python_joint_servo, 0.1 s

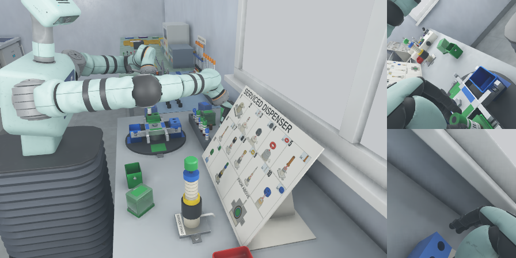R joints 101 37 -88 62 -134 75 -132, 706 -123 88, 0 0 -100, 97 -24 0, 79, tips 12 -7 104, 18 83 106, 3 86 105. L joints 68 56 -40 124 120 -86 15, 398 70 133, 1 -1 -100, -4 100 -1, 11, tips 13 -26 104, 18 -50 105, 4 -49 105. Torso joints 202. Base. Camera 384 -1005 544, 17 88 -45, 98 -19 -1
right.servo_j([1.766, 0.649, -1.543, 1.080, -2.331, 1.310, -2.299])
right.gripper.move(0.079)
right.move_thumb(0.012, -0.007, 0.104)
right.move_index(0.018, 0.083, 0.106)
right.move_middle(0.003, 0.086, 0.105)
left.servo_j([1.195, 0.982, -0.705, 2.161, 2.088, -1.508, 0.254])
left.gripper.move(0.011)
left.move_thumb(0.013, -0.026, 0.104)
left.move_index(0.018, -0.050, 0.105)
left.move_middle(0.004, -0.049, 0.105)
torso.move(0.202)
base.move(0.000, 0.000, 0.000)

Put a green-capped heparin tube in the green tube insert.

right.servo_j([1.765, 0.649, -1.543, 1.079, -2.331, 1.309, -2.298])
right.gripper.move(0.080)
right.move_thumb(0.012, -0.008, 0.105)
right.move_index(0.018, 0.086, 0.105)
right.move_middle(0.004, 0.086, 0.105)
left.servo_j([1.147, 0.966, -0.711, 2.166, 2.037, -1.497, 0.236])
left.gripper.move(0.000)
left.move_thumb(0.014, -0.038, 0.100)
left.move_index(0.017, -0.041, 0.102)
left.move_middle(0.004, -0.045, 0.104)
